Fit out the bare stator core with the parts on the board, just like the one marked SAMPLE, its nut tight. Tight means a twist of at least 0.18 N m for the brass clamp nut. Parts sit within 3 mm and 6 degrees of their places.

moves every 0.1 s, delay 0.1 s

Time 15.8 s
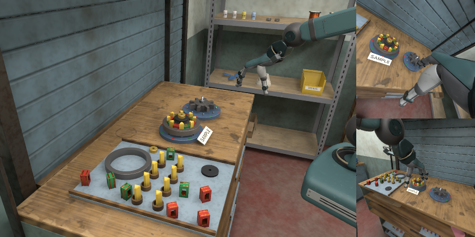C526 R569587498500600499430500571096t515488623i521606624m504606625e652509421

hold
B502500504
B506500515
B511500530
R499500500 B516501545
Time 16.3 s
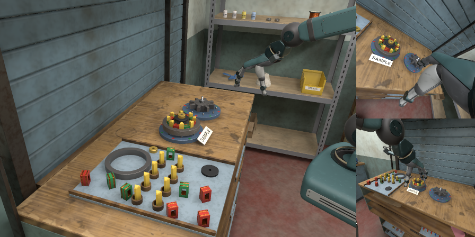C526 R566587497500600499428500569096t515488623i521606624m504606625e651509422

B520501557
B524501565
B526502570
R499500500 B528502575
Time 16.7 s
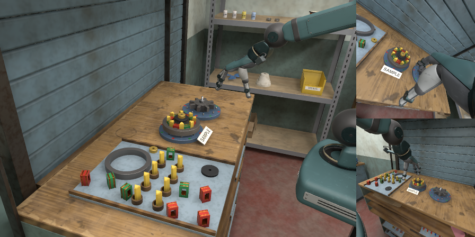C526 R548587487500600499417500556096t515488623i521606624m504606625e645509427

B527502573
B525502568
B523501561
B519501550
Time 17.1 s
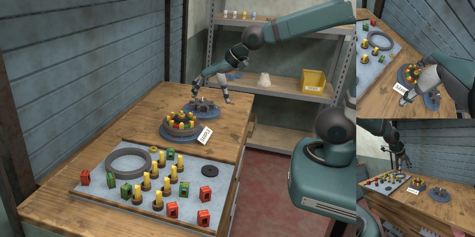C526 R527587471500600499407500537096t515488623i521606624m504606625e636509433

B514501538
R501500500 B509500524
hold
hold
